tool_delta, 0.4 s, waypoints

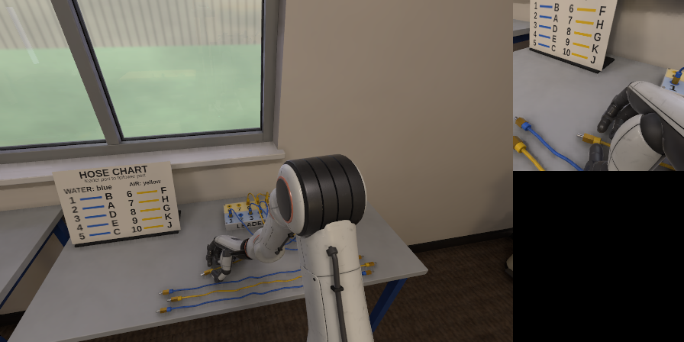R -163 768 500, -48 84 -24, -45 1 89, 10, tips 25 44 154, 25 89 157, 9 61 105, -14 57 94, -30 56 85. Base. Camera 774, 0 56 83, 100 0 0

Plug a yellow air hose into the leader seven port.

R499500503500500500501t500499500i500499500m500500500r500500499l500500499 B500500500
